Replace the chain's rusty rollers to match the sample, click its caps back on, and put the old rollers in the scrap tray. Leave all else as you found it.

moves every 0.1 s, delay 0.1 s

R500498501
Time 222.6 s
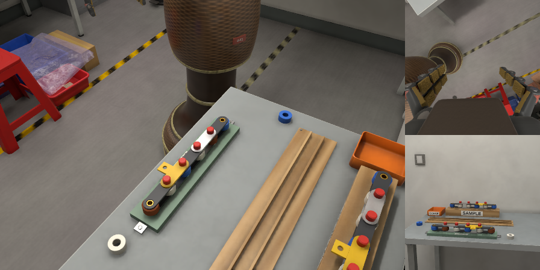C546 R444610488500600501415501448132e494477554

R500498501 B500498504
B501491513
B502482526
B504473540
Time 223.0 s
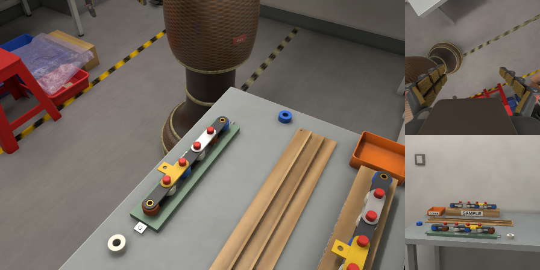C546 R446609483500600500417500445132e493477551

B505465552
B507458561
B508454568
B508450574
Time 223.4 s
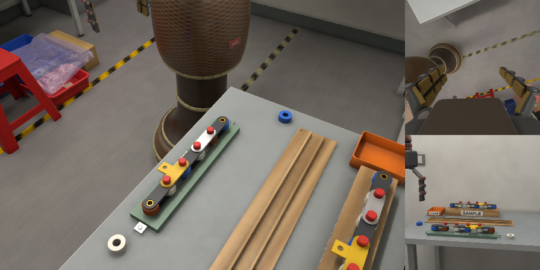C546 R452610461500600501427501431132e487477536

B509448577
B509448578
B509450575
B508453571
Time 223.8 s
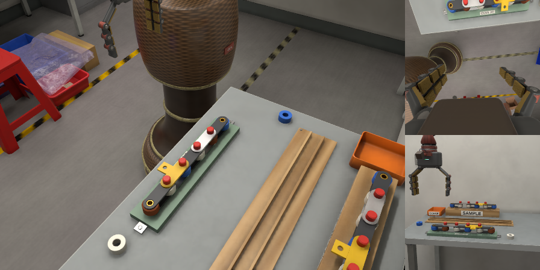C546 R467610435500600501445501417132e484477517

B507457563
R500498503 B506463554
B504471543
B503479531
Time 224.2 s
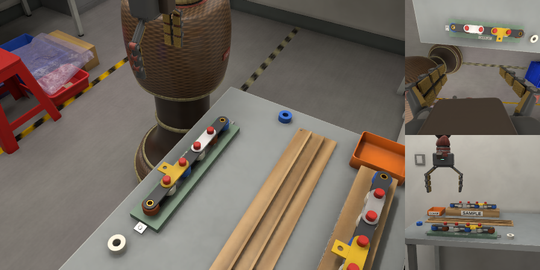C546 R481610419500600501459501409132e485477503

B501488518
hold
hold
hold
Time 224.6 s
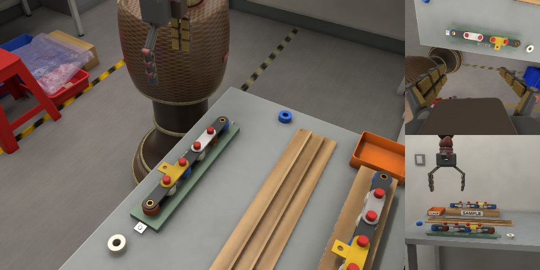C546 R484610417500600501462501407132e485477500

hold
hold
R499500498500508500460
R499500496500516500460
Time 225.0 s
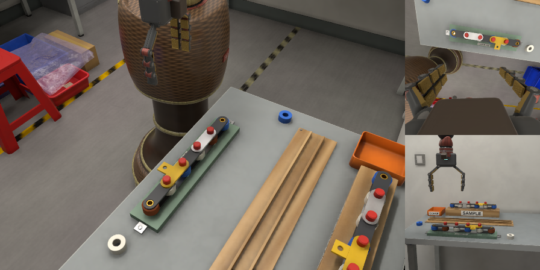C546 R484610416500600501458501409132e485477499

R499501492500520500460
R499503487500520500500
R499505483499520500500
R498507479499519500500
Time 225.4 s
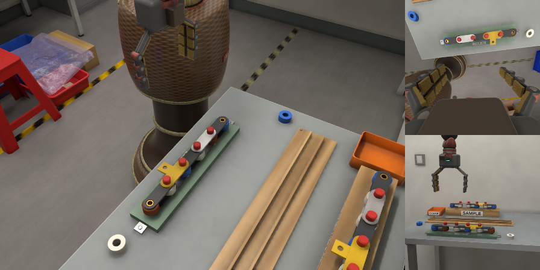C546 R484612411500600501433501426127e485479494

R498509477499519500460
R498511474499520500460
R498512473499520500460
R498513474499519500460
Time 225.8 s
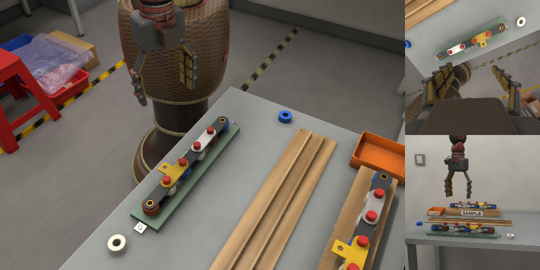C546 R483617399500600501414500448092e485485483

R498514475499519500460
R498515475499519500460
R498516475499520499460
R499518477499520499500
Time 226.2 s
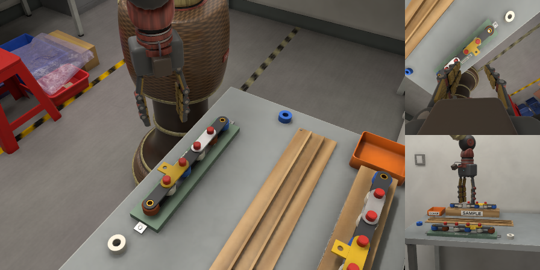C546 R482624388500600501403500475055e484492472

R499519478499520500500
R499521480499519500500
R498522482499519500500
R498522485499520500500
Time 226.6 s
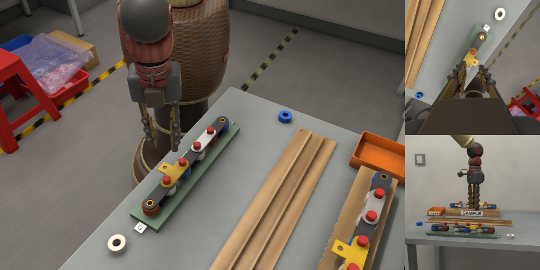C546 R482634379500600501400500504034e484501462

R499521489499520500500
R499520492499519500500
R499517495499519500500
R499514497499520500500
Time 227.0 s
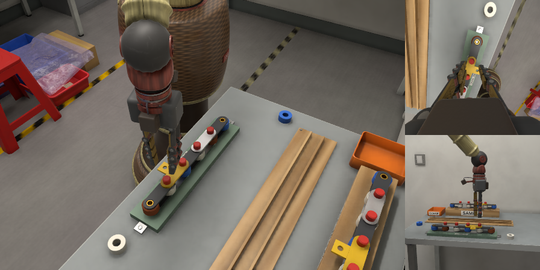C546 R482643374500600500405500533034e484507456

R500512500499520500500
R500509501500518500500
R500505501500511500500
R499503501
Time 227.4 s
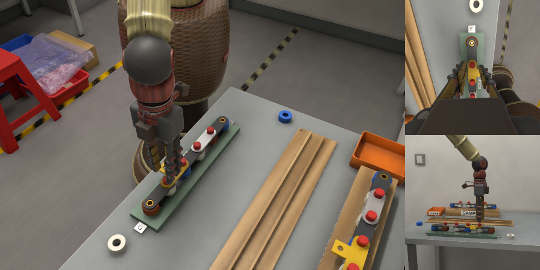C546 R482648374500600501416500555034e484510454

hold
hold
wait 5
R499497502
R499496502
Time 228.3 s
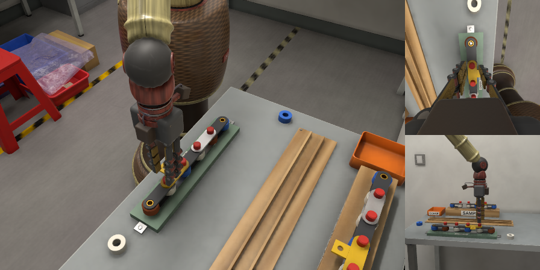C546 R482648374500600500416500555034e484510454

hold
R500498502
hold
hold
R500501501
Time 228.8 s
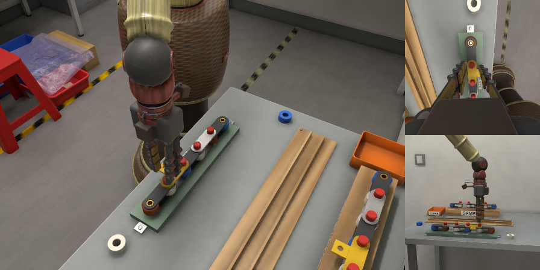C546 R482648374500600500416500555034e484510454

R501506500500501499500
R501510500
R500512501500500500500
R499509501
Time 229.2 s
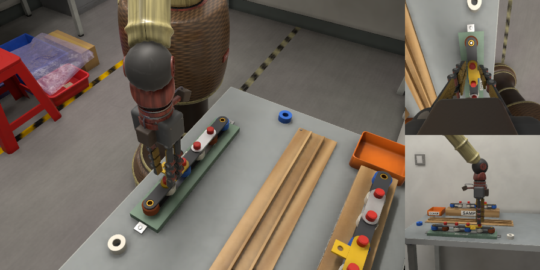C546 R482652373501600501417500556034e484513452

R499506502
R500502501
R500500502
hold
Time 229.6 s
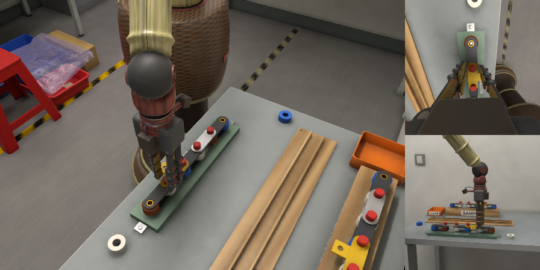C546 R482655374500600501417500555034e484514451

hold
R499498501500500500475
hold
hold
hold
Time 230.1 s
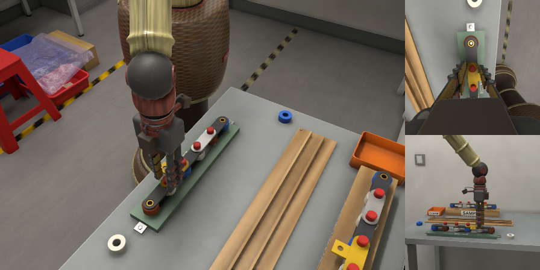C546 R482655374500600501417500555028e484514451

hold
hold
hold
hold
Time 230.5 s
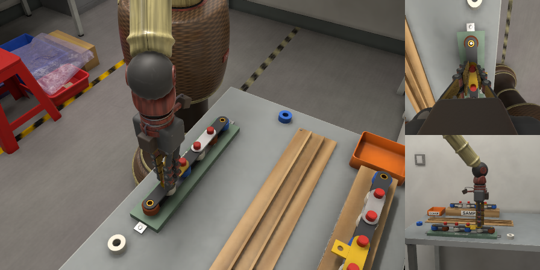C546 R482655374500600501417500555017e484514451

hold
R500497501
R500495501
R500493501
R500491501
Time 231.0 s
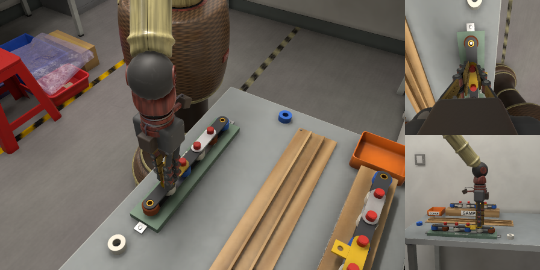C546 R482653373500600501417500555017e484513452

hold
hold
hold
hold
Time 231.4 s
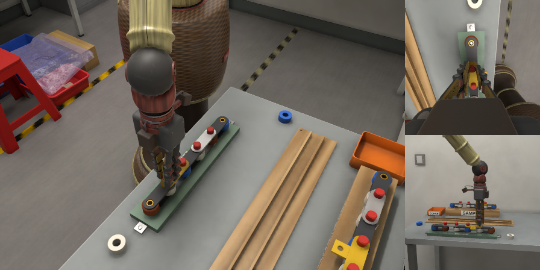C546 R482653373500600501417500555017e484513452

R499496502
R500493502
R505489499
R512489496
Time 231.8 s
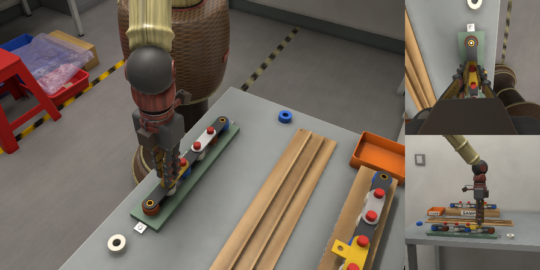C546 R483651373500600501417500555017e484512453

R523495492
R532506489
R533517488
R528524490
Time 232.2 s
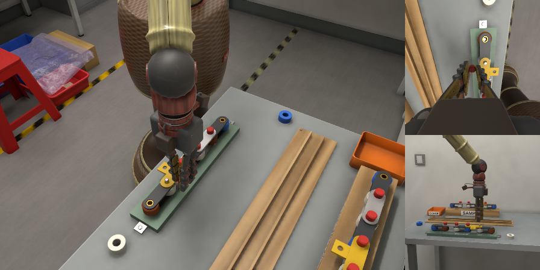C546 R495653369500600501417499555017e491517449

R519527494
R511525497
R505521499
R502516500
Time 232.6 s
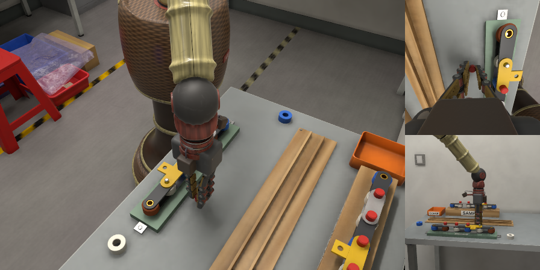C546 R501665366500600501417499555017e494525444

R500511501499500500500
R500506501
R500502501
hold
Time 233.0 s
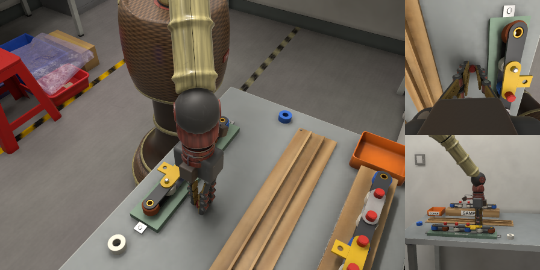C546 R501668366500600500417500555017e494527443

hold
R499499502500500500516
hold
hold
hold
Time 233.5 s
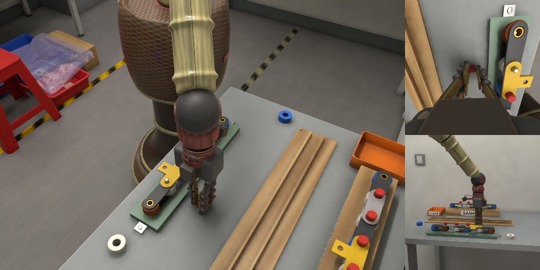C546 R501669366500600500417500555021e494527443

hold
hold
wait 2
R500496501
R500494501
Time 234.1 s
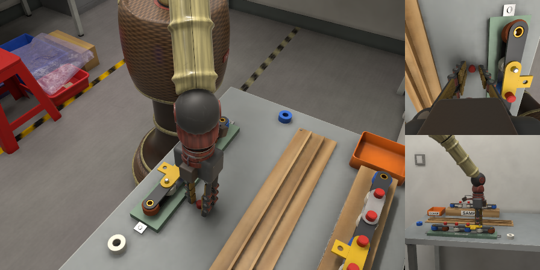C546 R501669366500600500417500555033e494527443

R499490501
R499487501
R499481502
R498474505
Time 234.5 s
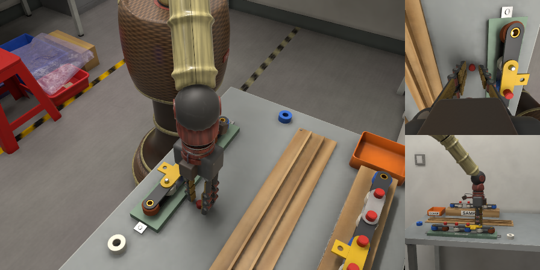C546 R501665366500600500417500555033e494524445

R494467512
R489463522
R484465531
R482471536
